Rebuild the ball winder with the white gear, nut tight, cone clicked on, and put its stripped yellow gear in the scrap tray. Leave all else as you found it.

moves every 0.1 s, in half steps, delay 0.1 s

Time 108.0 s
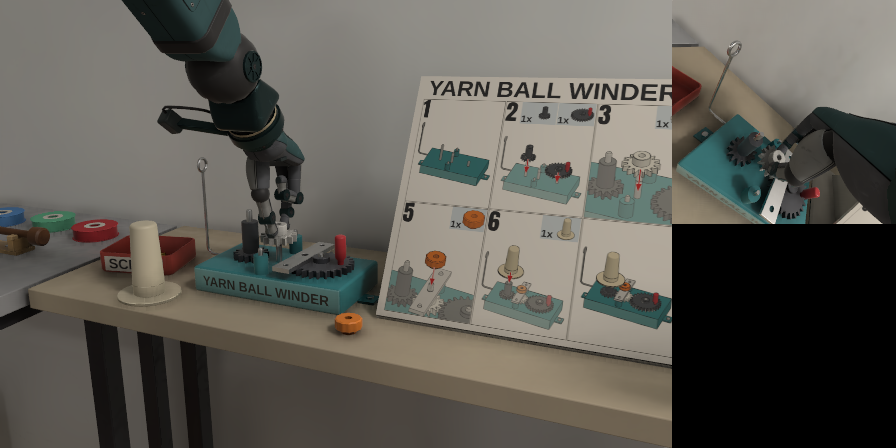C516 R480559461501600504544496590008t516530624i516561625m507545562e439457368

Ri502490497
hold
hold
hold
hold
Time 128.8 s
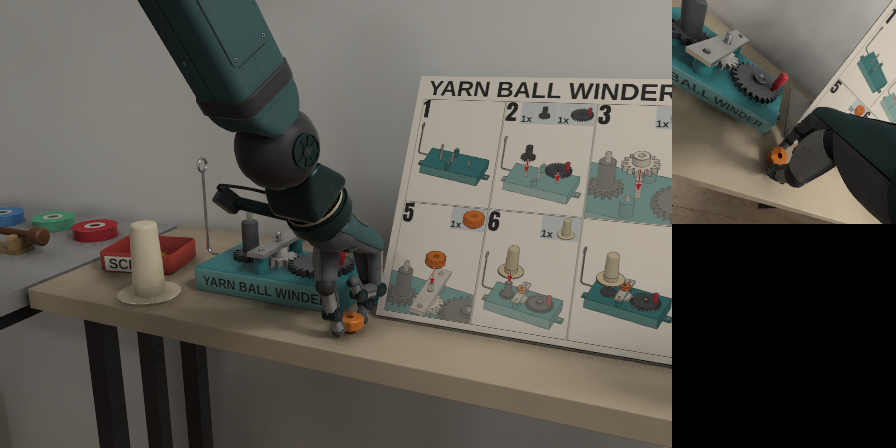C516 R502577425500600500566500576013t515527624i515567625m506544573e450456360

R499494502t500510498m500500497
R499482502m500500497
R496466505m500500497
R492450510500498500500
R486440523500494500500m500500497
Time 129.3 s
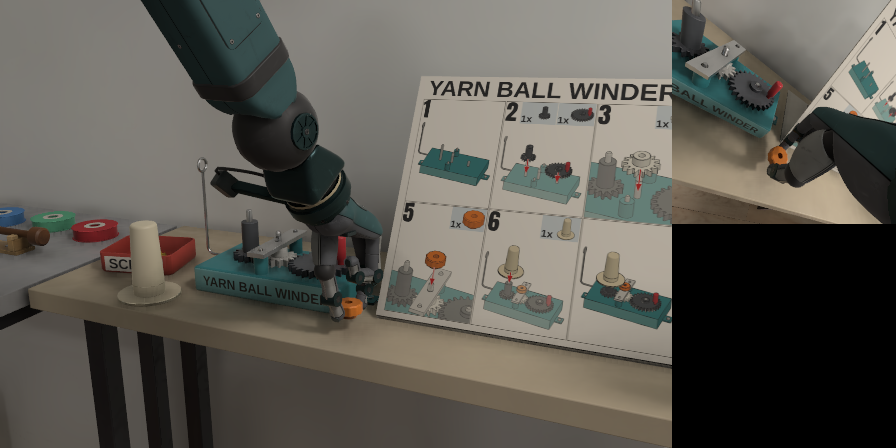C516 R502571426500600500565500576012t515528624i515567625m507544568e448454358

R477434539500490500500
R466436558500486500500m500500497
R454442573499484502500
R447454583499482502500m500501498
R443468589500480500500
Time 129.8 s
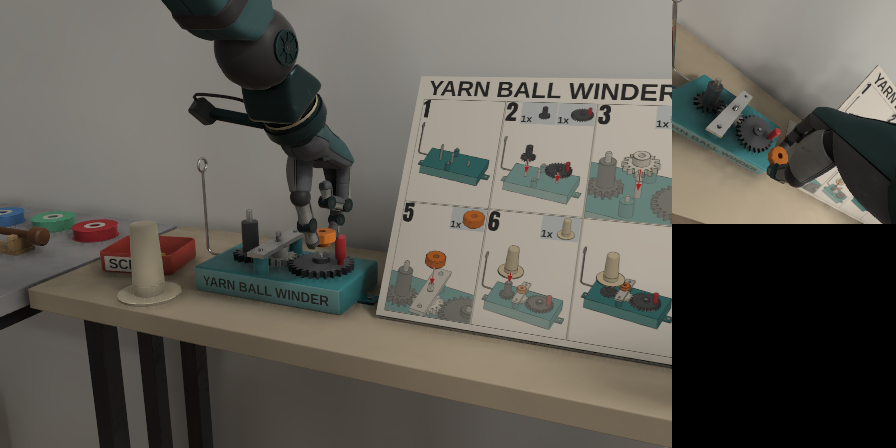C516 R493554440500600500556500583012t515528624i515567625m507544565e441450355

R444486585500482500500
R451502577500486500500
R461516561502490501500
R472526541502492501500
R482528523
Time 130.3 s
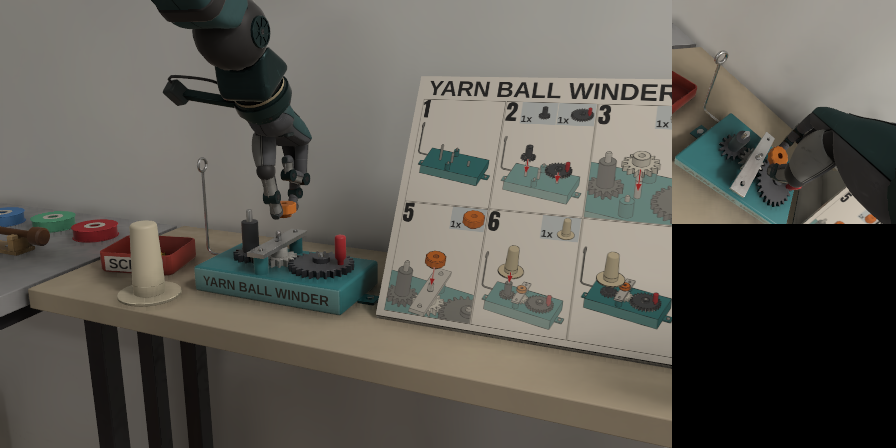C516 R482553459500600499545500590013t515528624i515567625m507545564e439454364

R492522510
R497512503
hold
hold
hold
hold
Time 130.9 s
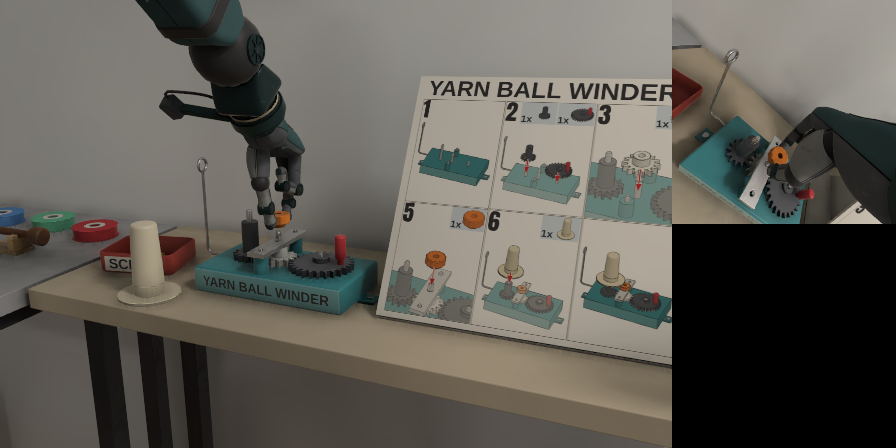C516 R480556461500600500543500590013t515528624i515567625m507545564e439456367

hold
R501504498
R499504496
R499504496
R501508498
R500512500
R500514500
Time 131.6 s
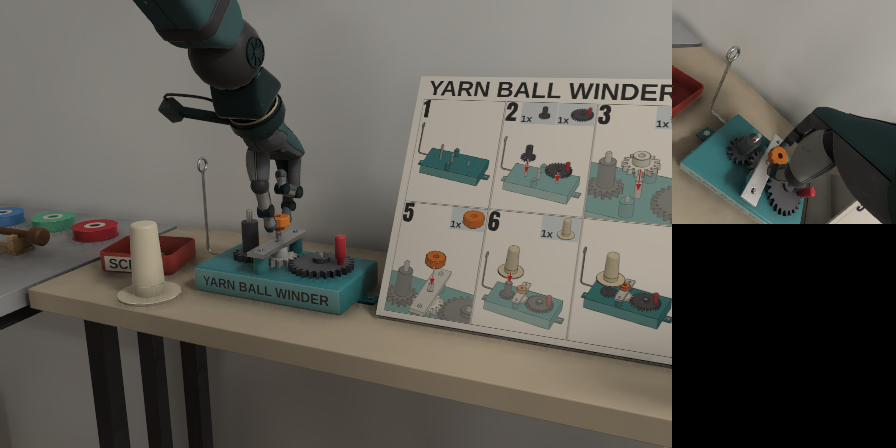C516 R480558460500600500543500590013t515528624i515567625m507545564e439456367

R500512500
R500510500
R500508500
R500506500
R500506500
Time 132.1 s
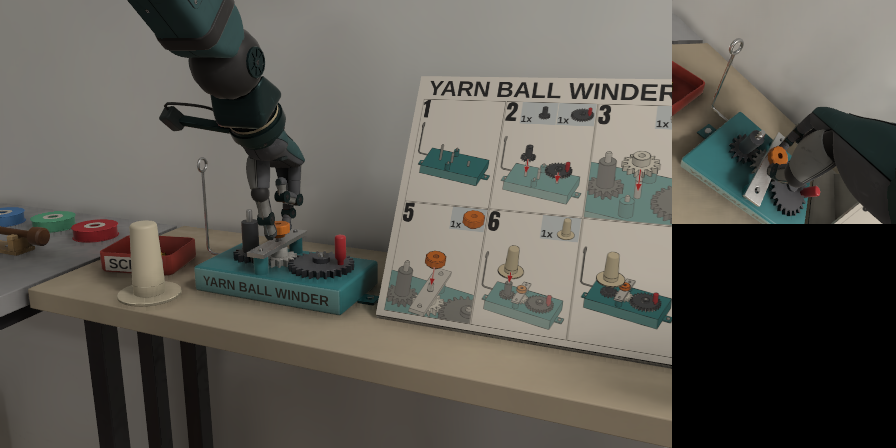C516 R480560460500600500543500590013t515528624i515567625m507545564e439457368

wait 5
Rm500500501
Rt500499500i500501500m500500502
Rt499495500i500505500m500500503
Rt495496500i505504500
Rt489500500i511500500m500500502
Rt485505500i515495500m500500502
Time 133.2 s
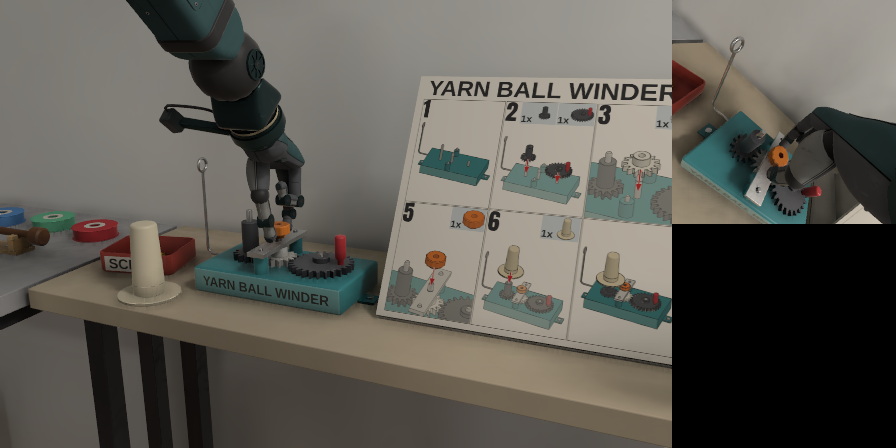C516 R480560460500600500543500590018t509524624i520571625m507545567e440457368

Rt487508500i513492500
Rt494509500i505492500m500500502
Rt503511499i497490498
Rt509512499i493488497
Rt511507500
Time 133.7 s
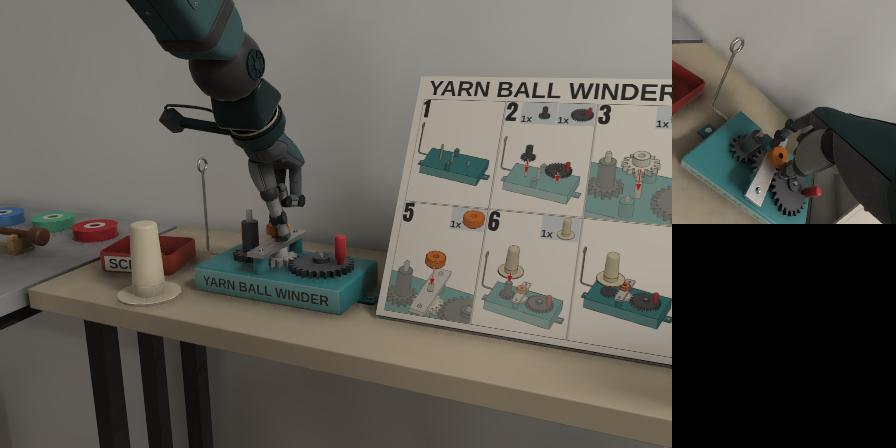C516 R480560460500600500543500590002t499535624i530561625m507545569e440457368

Ri495492498m500500501
Rt510506499i494492497
Rt510506498
Rt511507497i493492496
Rt512508497i493491496
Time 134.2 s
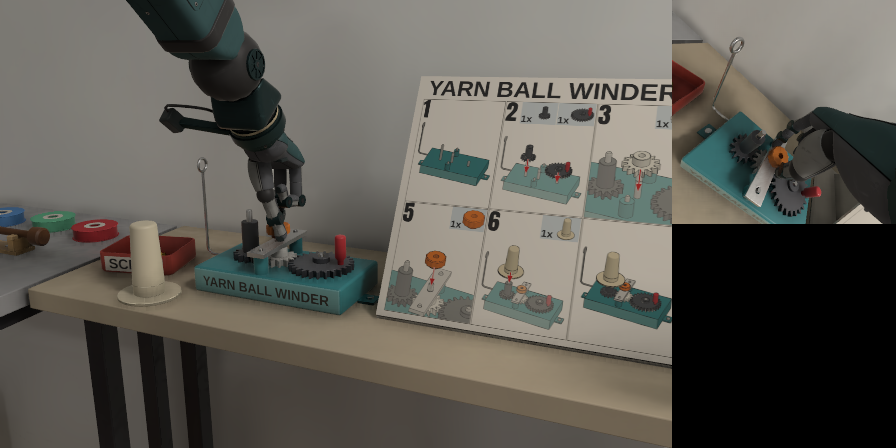C516 R480560460500600500543500590007t503532624i526563626m507545570e440457368

Rt512509497i493491496
Rt511510497i494490497
Rt510511497i496489497
Rt504499500i497500500
Rt502497500i499503500
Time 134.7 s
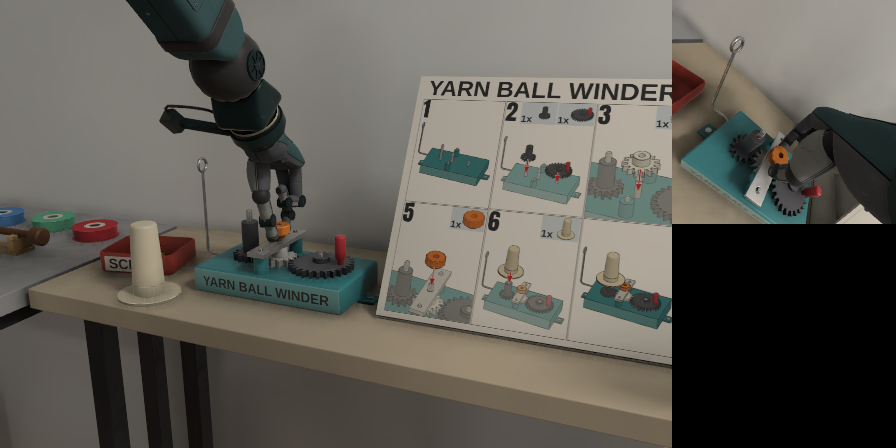C516 R480560460500600500543500590012t514528624i516567625m507545570e440457368

Rt501495500i500504500
Rt498497500i502503500
Rt491500500i508500500
Rt486504500i514496500
Rt485508500i514493500
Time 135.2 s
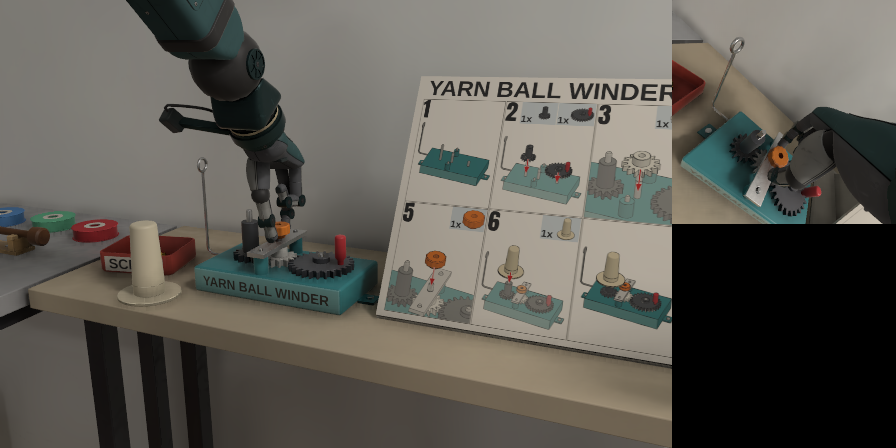C516 R480560460500600500543500590018t509524625i521570625m507545570e440457368

Rt491508500i508492500
Rt500510499i500491498
Rt508512499i495489497
Rt510512499i494488497
Rt510506500i494491498
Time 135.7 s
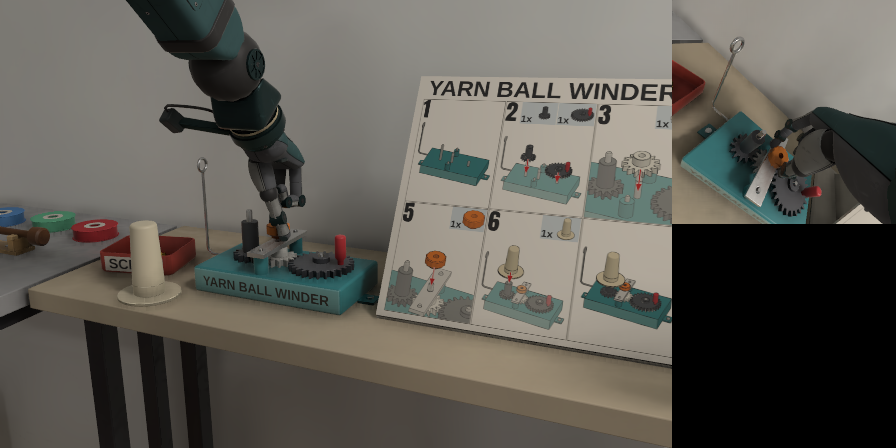C516 R480560460500600500543500590002t500536624i530561625m507545570e440457368

Rt510505499i494492497
Rt511506499i493492497
Rt511507498i493492496
Rt512508498i493492497
Rt512509497i494491496
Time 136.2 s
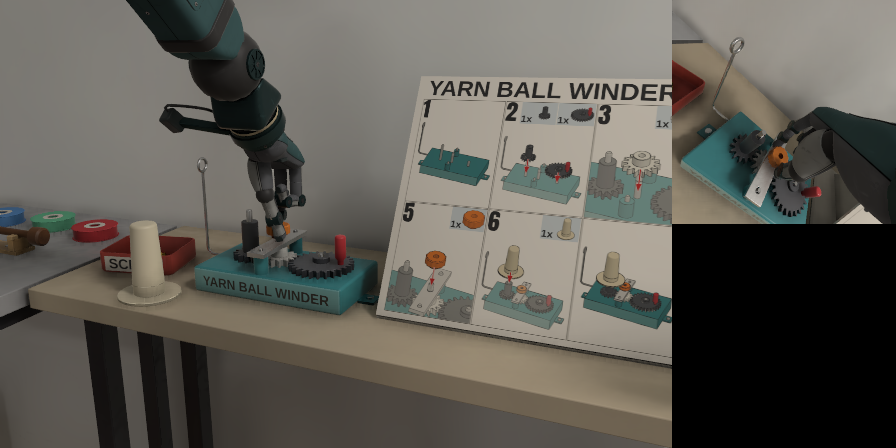C516 R480560460500600500543500590008t505531625i525564625m507545570e440457368

Rt511510497i494490497
Rt510511497i495489497
hold
Rt503498500i498501500
Rt501495499i499504499
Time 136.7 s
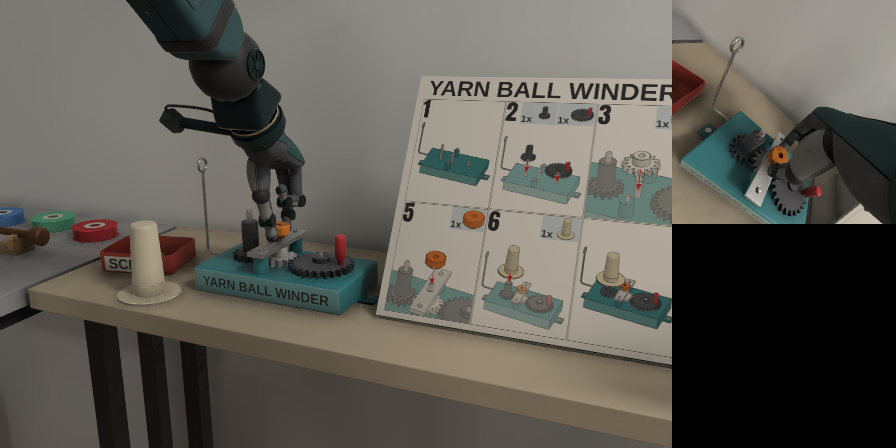C516 R480560460500600500543500590012t514528625i515567625m507545570e440457368

Rt500495499i501504499
Rt495498500i506502500
Rt488502500i512498500
Rt484507500i514494500
Rt488509500i511492500
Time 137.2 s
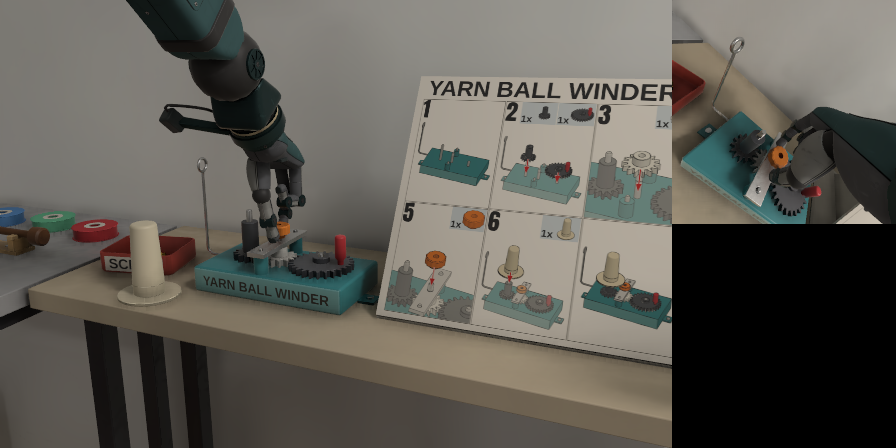C516 R480560460500600500543500590017t506525625i524569625m507545570e440457368

Rt496509500i503492500
Rt505511499i497490498
Rt510512499i494488497
Rt510507500i494491498
Rt510506500
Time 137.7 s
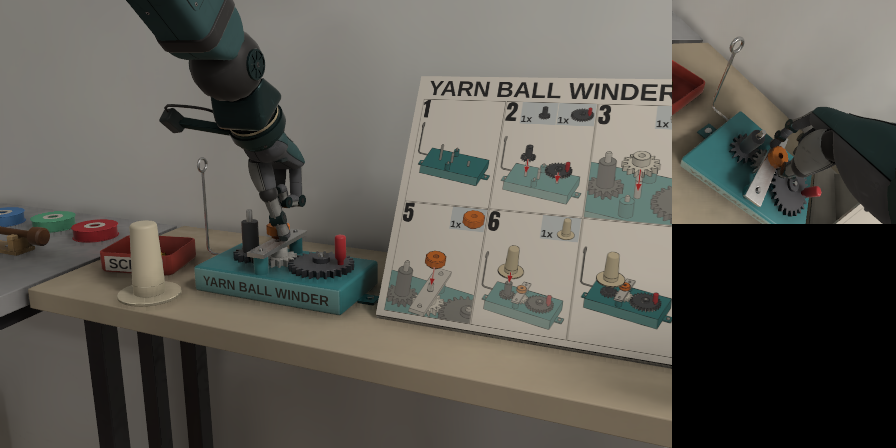C516 R480560460500600500543500590002t500536624i530561625m507545570e440457368

Rt510506499i494492497
Rt511506498i494492496
Rt512507498i493492496
Rt513508497i493491496
R501502498t512509497i493490497
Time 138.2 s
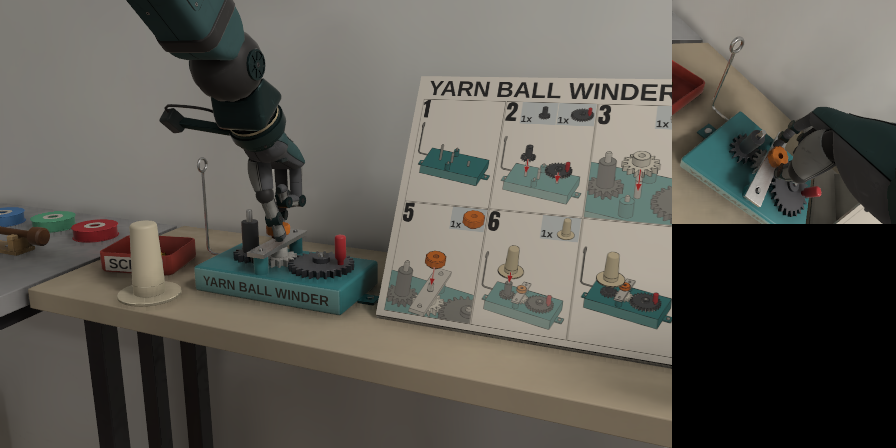C516 R480560460500600500543500590009t505531625i524565625m507545570e440457368

Rt511510497i494489497
Rt509511497
Rt503499500i497500500
Rt501496500i499503500
Rt500495500i500504500
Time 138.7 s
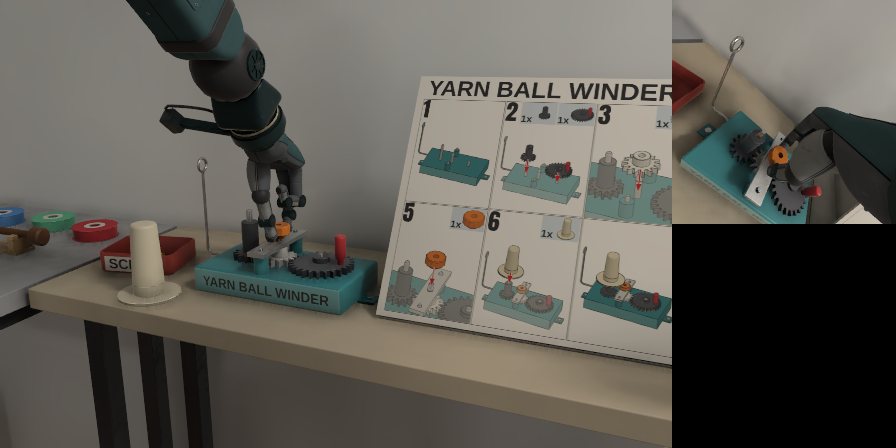C516 R480560460500600500543500590014t514527625i515568626m507545570e440457368

Rt497497500i504503500
Rt490500500i510500500
Rt485505500i514495500
Rt486508499i514492499
Rt493509499i507492499
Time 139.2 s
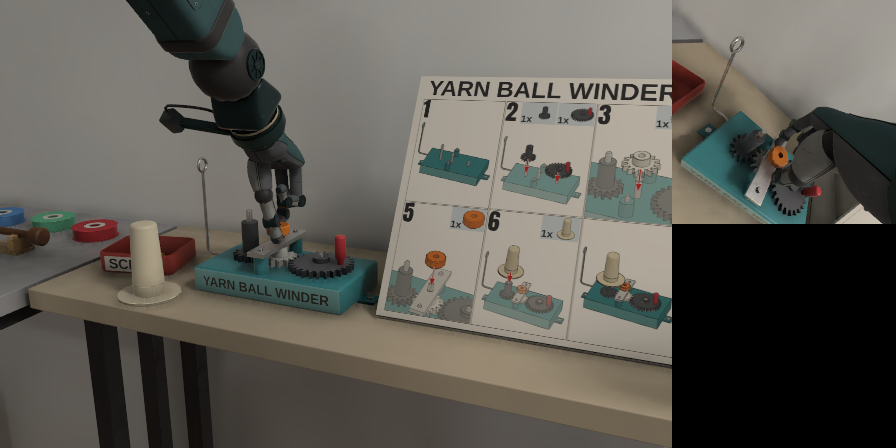C516 R480560460500600500543500590013t500528625i530566625m507545570e440457368

Rt502510500i499491499
Rt508512500i494489498
Rt509511499i493488497
Rt509506499i494491497
Rt510506499
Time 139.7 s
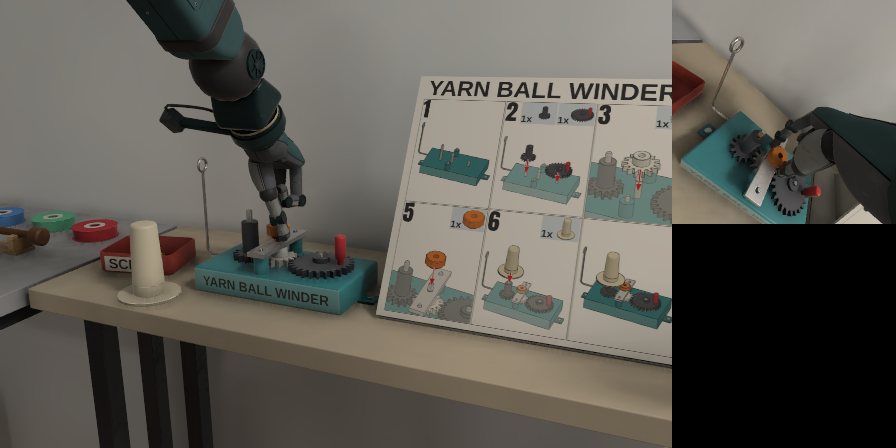C516 R480560460500600500544500590003t500535624i529561625m507545570e440457368

Rt511505499i494492497
Rt512506498i493492496
Rt512507498i492492496
Rt513508497i493491496
Ri494490497
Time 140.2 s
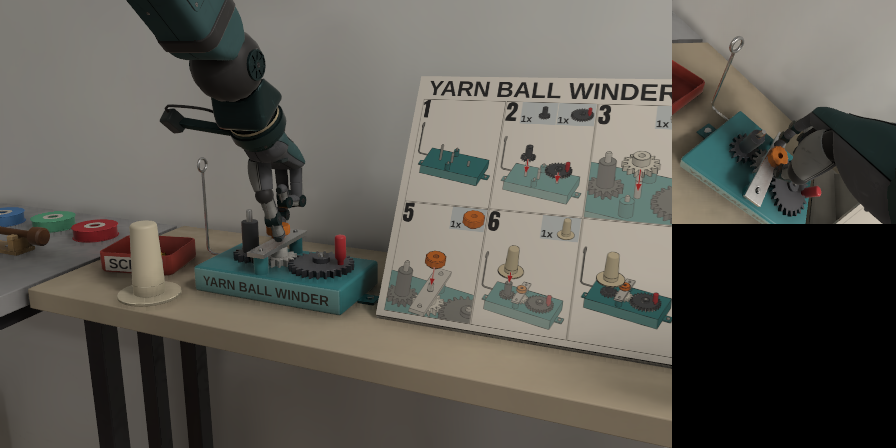C516 R480560460500600500543500590010t506531624i522566625m507545570e440457368

Rt511511497i496489497
hold
Rt502497500i498502500
Rt501495500i499504500
Rt498495500i501504500
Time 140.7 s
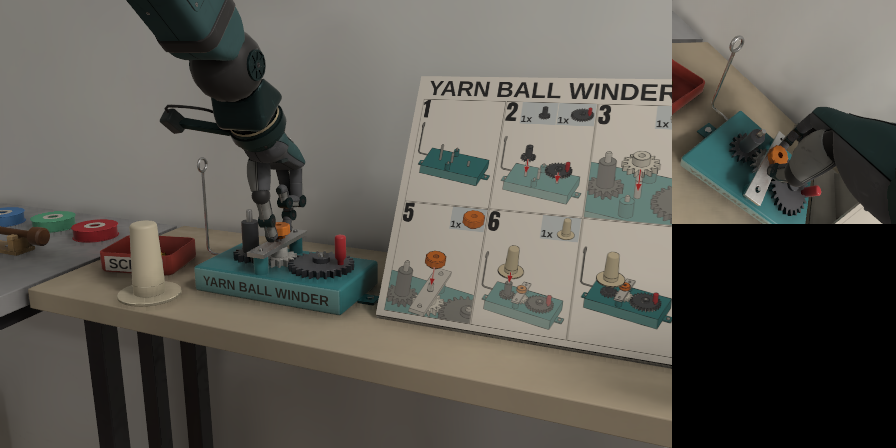C516 R480560460500600500543500590014t514527625i515569625m507545570e440457368

Rt493498500i507501500
Rt487503500i513497500
Rt485507500i515493500
Rt490509500i510492500
Rt498510499i502491499
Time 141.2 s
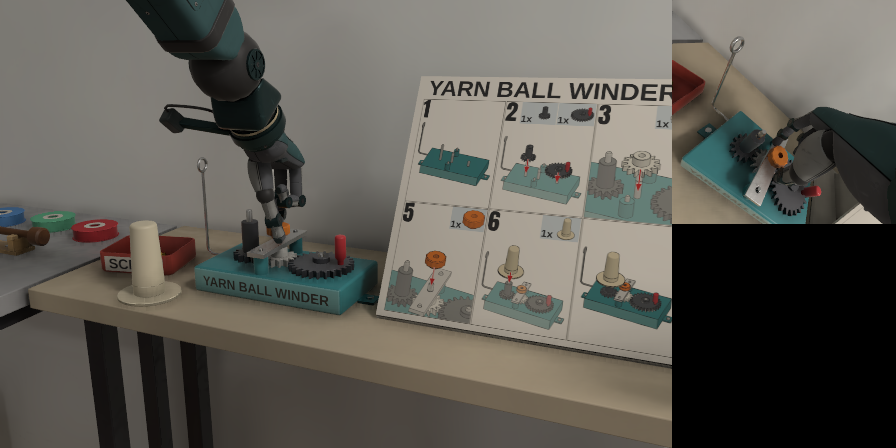C516 R480560460500600500543500590013t500528625i530566625m507545570e440457368

Rt506512499i495489498
Rt509512499i493488497
Rt510506500i494491497
hold
Rt510505499i494492497
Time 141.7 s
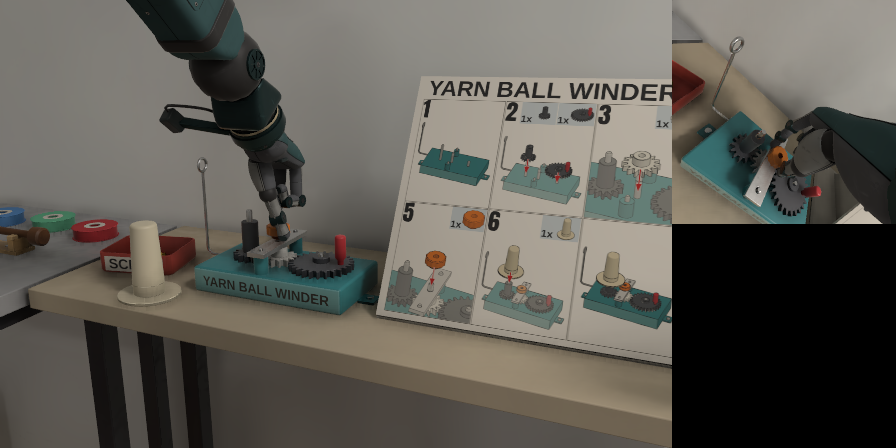C516 R480560460500600500543500590003t501535625i529561625m507545570e440457368

Rt511506498i493492496
Rt512506498i492492497
Rt513508497i493491496
Rt512509497i494490496
Rt511510497i495489497
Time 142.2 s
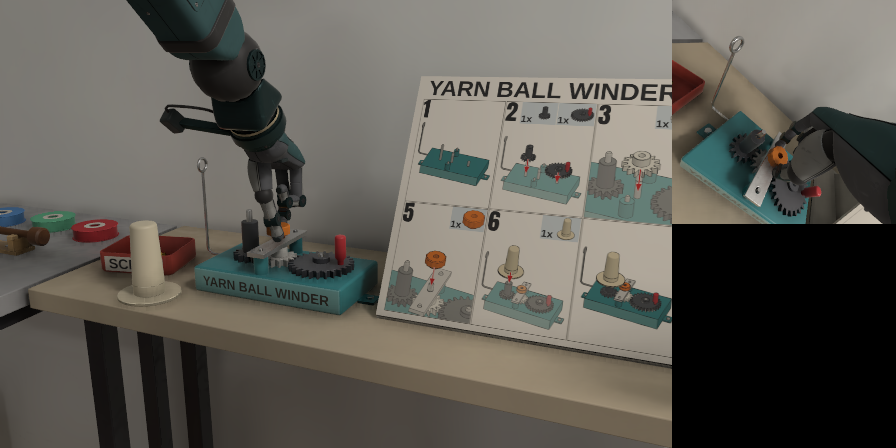C516 R480560460500600500543500590010t508530624i521566625m507545570e440457368

Rt509511497
Rt504498500i497501500
Rt502496500i499504500
R500502500t500495500
Rt495497500i504502500
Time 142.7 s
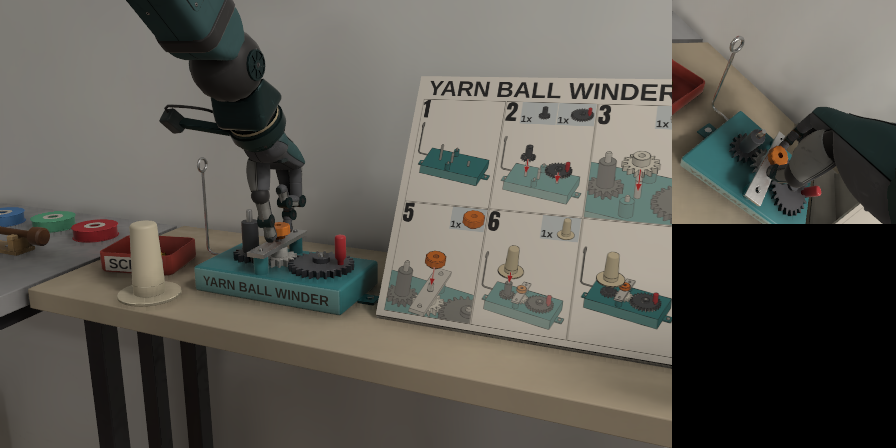C516 R480560460500600500543500590016t515526625i515570626m507545570e440457368

Rt489501500i511499500
Rt485506500i515494500
Rt487508499i513492499
Rt494509499i505492499
Rt503511499i497490498
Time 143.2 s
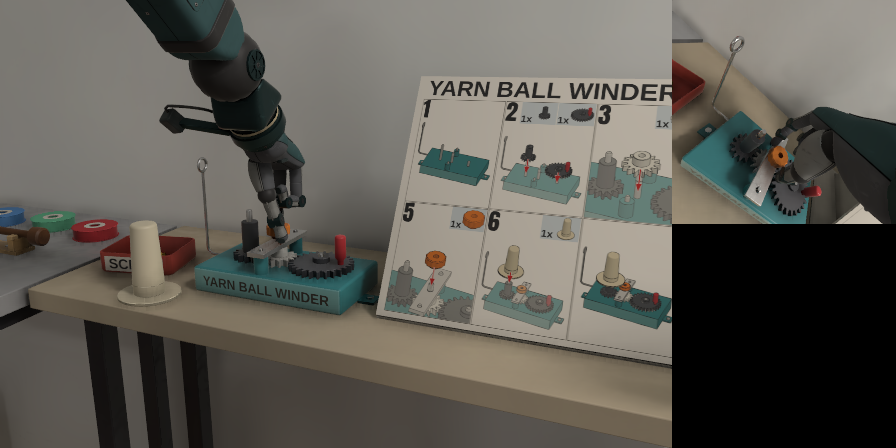C516 R480560460500600500543500590008t498531624i532563625m507545570e440457368

Rt508512499i493488497
Rt511507500i494491498
hold
Rt510506500i494492497
Rt511506499i494492497
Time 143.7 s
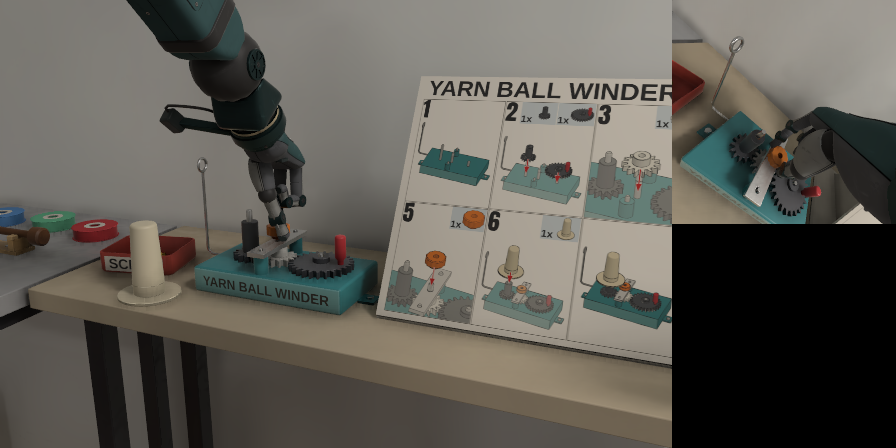C516 R480560460500600500543500590004t502534624i528562626m507545570e440457368

Rt512506498i493492496
Rt512507497i493491496
Rt512508497i493490496
Rt511510497i494489497
Rt510511497i496489497
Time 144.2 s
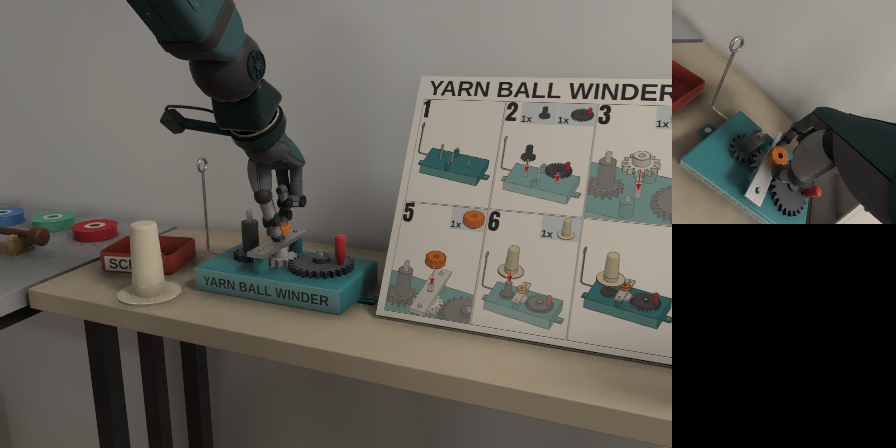C516 R480560460500600500543500590011t509529624i519566625m507545570e440457368

Rt505499500i497500500
Rt503497500i499502500
Rt502495500i500504500
Rt498497500i502503500
Rt491499500i508500500
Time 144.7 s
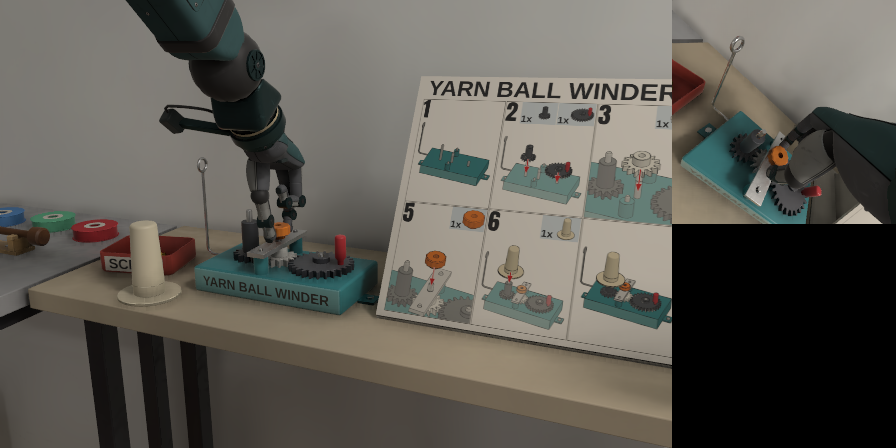C516 R480560460500600500543500590018t515525624i515570625m507545570e440457368

Rt486504500i514496500
Rt485508500i514493500
Rt491509499i508492499
Rt500510499i500491498
Rt508512499i495489497
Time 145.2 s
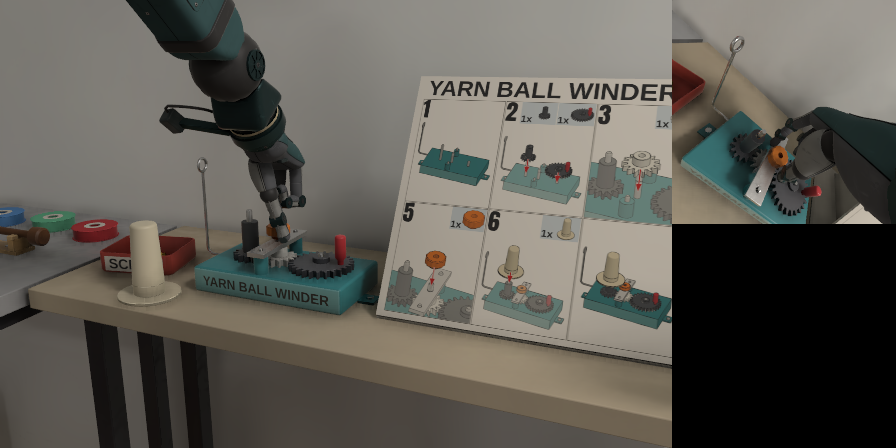C516 R480560460500600500543500590007t497532624i532563625m507545570e440457368

Rt510511499i494488497
Rt510506500i495491498
Ri494492498
Rt510506499i493492497
Rt511506498i493492496
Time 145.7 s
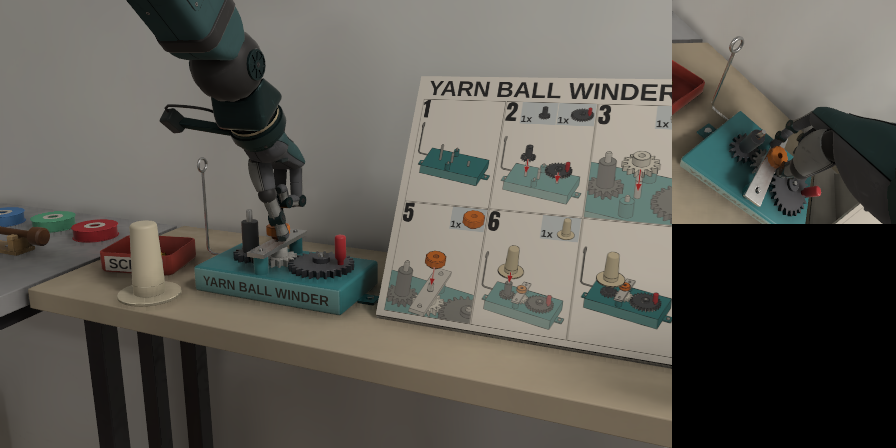C516 R480560460500600500543500590004t502534625i528562626m507545570e440457368

Rt512507497i493492496
Rt512508497i493491496
Rt512510497i494490497
Rt511511497i495489497
hold
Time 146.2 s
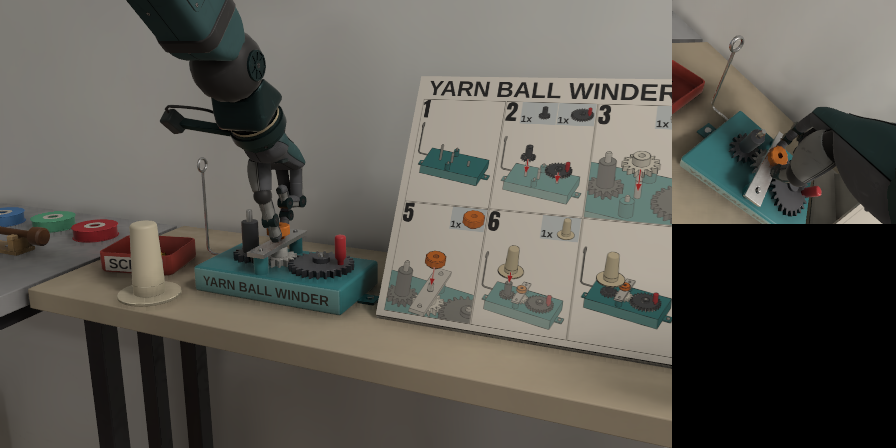C516 R480560460500600500543500590012t510529624i518566625m507545570e440457368

Rt503498500i498501500
Rt502495500i500504500
Rt500495500i501504500
Rt495498500i506502500
Rt488502500i512498500
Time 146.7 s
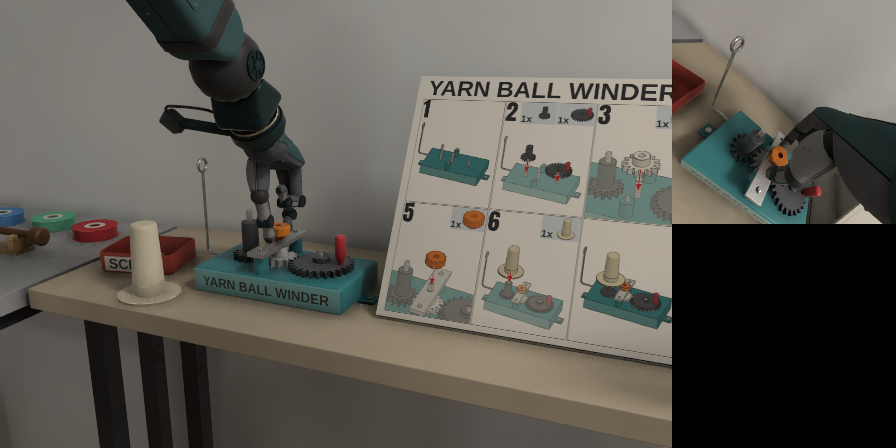C516 R480560460500600500543500590019t514524625i516571625m507545570e440457368

Rt484507500i514494500
Rt488509500i511492500
Rt496509499i503492499
Rt505511499i497490498
Rt509512499i493488497
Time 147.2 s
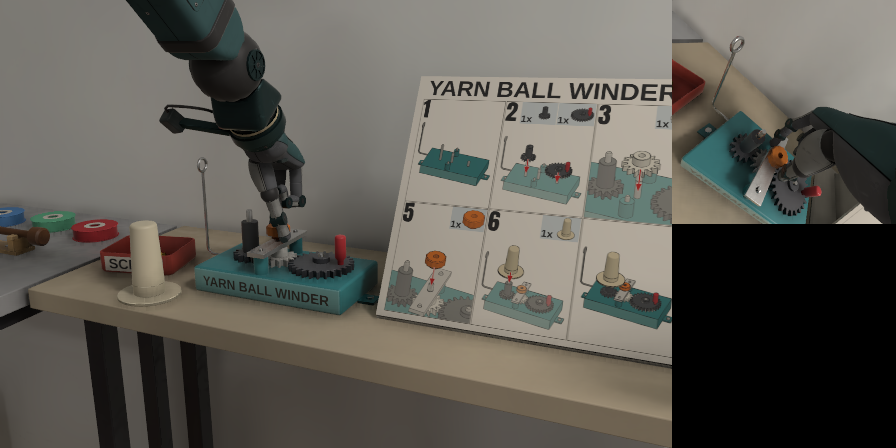C516 R480560460500600500543500590005t498534624i531562625m507545570e440457368

Rt510506500i494491498
hold
Rt510506499i494492497
Rt511506498
Rt511507498i493492496
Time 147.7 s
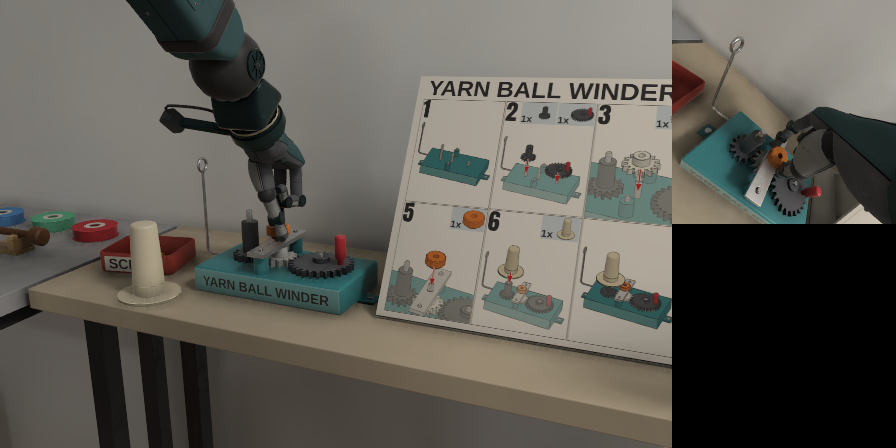C516 R480560460500600500543500590005t502533625i527563626m507545570e440457368

Rt512508497i493491496
Rt512509497i493491496
Rt511510497i494490497
Rt510512497
Rt504499500i497501500
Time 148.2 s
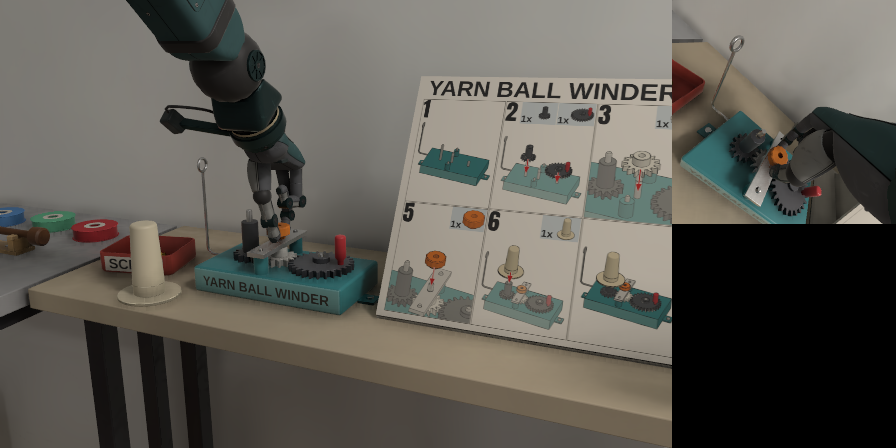C516 R480560460500600500543500590012t512529625i516567625m507545570e440457368

Rt502496500i499503500
Rt501495500i500504500
R500502500t497497500i504503500
Rt490500500i510500500
Rt485505500i514495500
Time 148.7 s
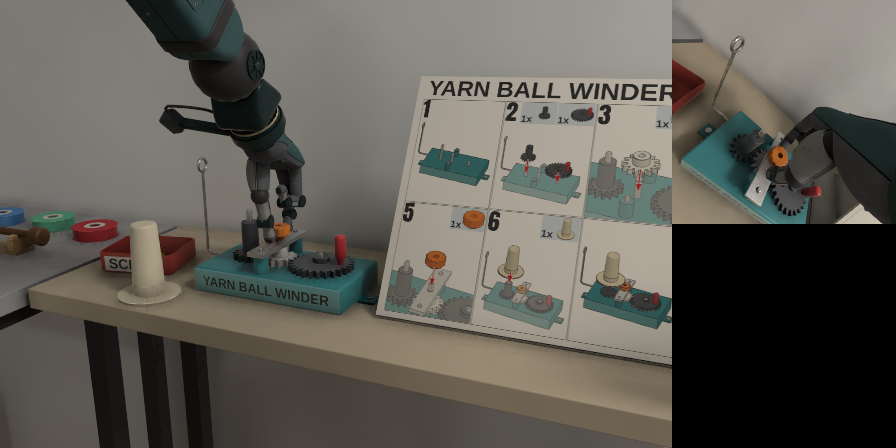C516 R480560460500600500543500590019t512524625i517571625m507545570e440457368

Rt486508500i514492500
Rt493509499i507492499
Rt502511499i499491498
Rt509512499i494489497
Rt509511499i493489497
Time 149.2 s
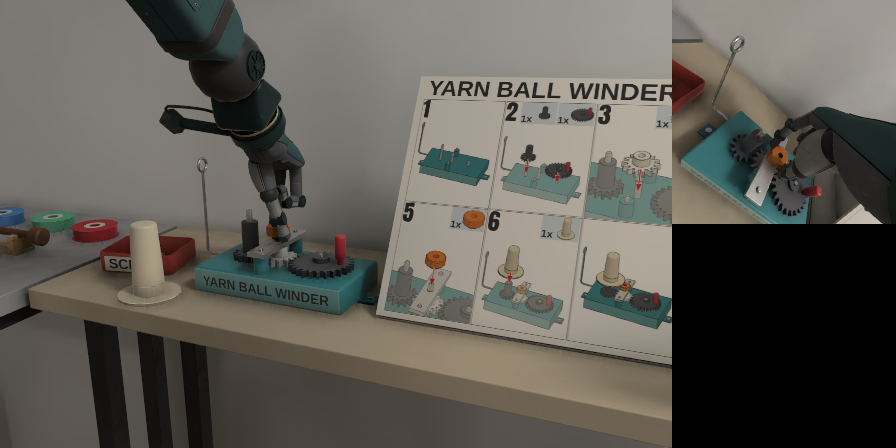C516 R480560460500600500543500590003t499535624i531561624m507545570e440457368

Rt509506500i494492498
Rt510505500
Rt511506499i494492497
Rt511506498i493492497
Rt512507497i493492496
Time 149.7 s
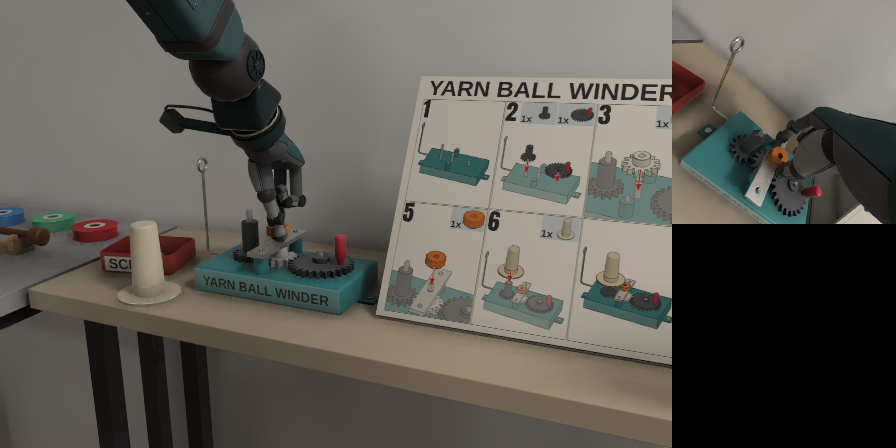C516 R480560460500600500543500590006t503533625i526563625m507545570e440457368

Rt512509497i493491496
Rt511510497i494490497
Rt510511497i496489497
hold
Rt502498500i498502500
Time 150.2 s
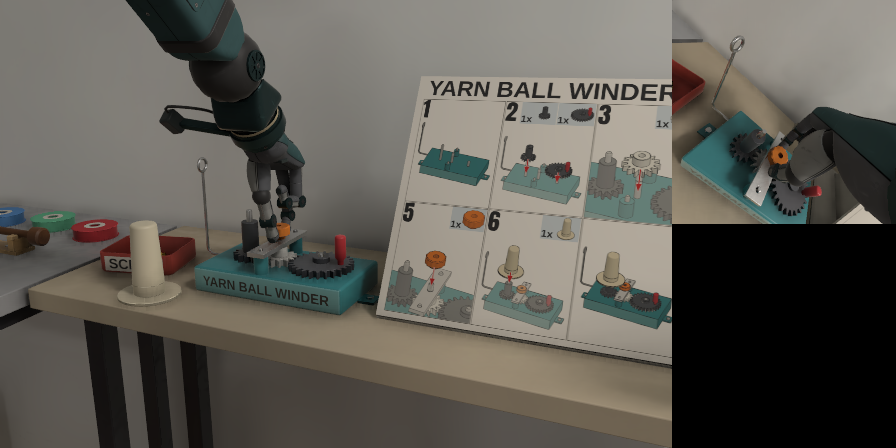C516 R480560460500600500543500590013t513528625i516567625m507545570e440457368

Rt501495500i499505500
Rt499496500i501504500
Rt493499500i507501500
Rt487503500i513497500
Rt485507500i515493500
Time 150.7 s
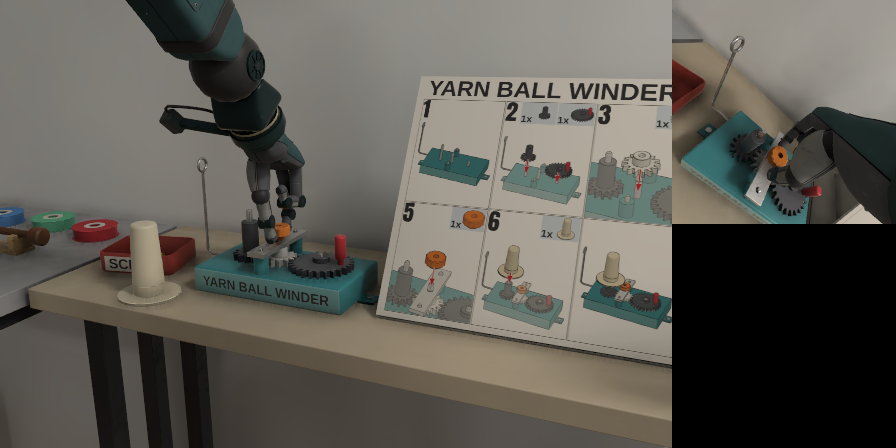C516 R480560460500600500543500590018t510524625i520570625m507545570e440457368

Rt490508499i510492499
Rt498510499i502491499
Rt506511499i495489498
Rt509512499i493488497
Rt510506500i494491498
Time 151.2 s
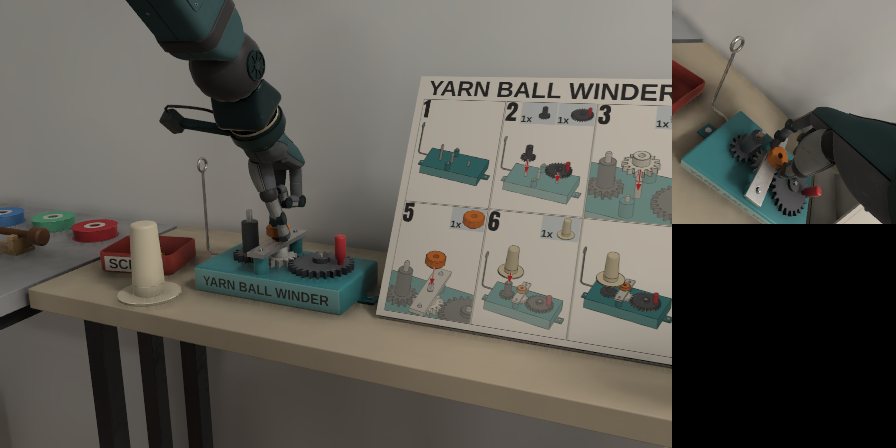C516 R480560460500600500543500590002t500535624i530561625m507545570e440457368

Ri495492497
Rt510506499i494492497
Rt511506498i494492496
Rt512507498i493492497
Rt512508497i493491496
